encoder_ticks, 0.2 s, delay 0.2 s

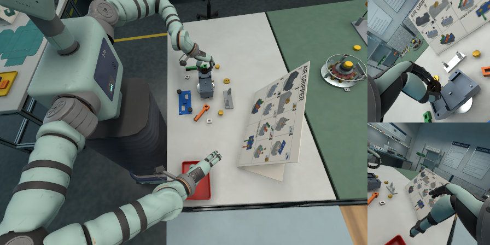R joints 109 106 -142 123 -138 -17 -106, 387 -307 1086, 14 50 -85, 88 32 34, 81, tips 13 -10 103, 18 89 104, 3 90 105. L joints 52 58 -62 126 63 -97 108, 434 165 1011, 1 0 -100, -100 0 -1, 30, tips 12 -14 105, 18 -56 106, 3 -57 105. Torso joints 358. Base. Camera 386 -480 1714, -9 46 -88, 99 -3 -12
3289,3249,435,3443,477,1856,838,81,13,-10,103,18,89,104,3,90,105,2641,2704,1344,3480,2763,940,3278,30,12,-14,105,18,-56,106,3,-57,105,358,0,0,2048

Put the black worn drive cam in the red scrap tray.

3290,3249,435,3443,477,1856,838,81,13,-10,103,18,89,104,3,90,105,2655,2711,1353,3488,2791,926,3283,15,14,-24,103,17,-49,104,3,-54,104,358,0,0,2048
